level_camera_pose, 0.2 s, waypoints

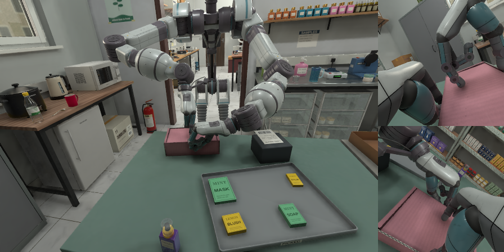R -16 387 759, 0 100 5, -4 5 -100, 46, tips 22 11 153, 22 102 154, 9 54 91. L -8 425 652, -50 86 10, 86 48 15, 0, tips 20 -49 152, 25 -66 155, 9 -54 86. Base. Camera 479, -3 45 89, 100 7 0
R496597440500600505496505400046t500500500i500500500m500500500 L498606413450586510586548515000t500500500i500500500m500500500 B500500500

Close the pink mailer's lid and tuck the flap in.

R496592440500600507496507400029t500512500i501488500m500500501 L503601410450586510586548515017t501520501i498479500m500500507
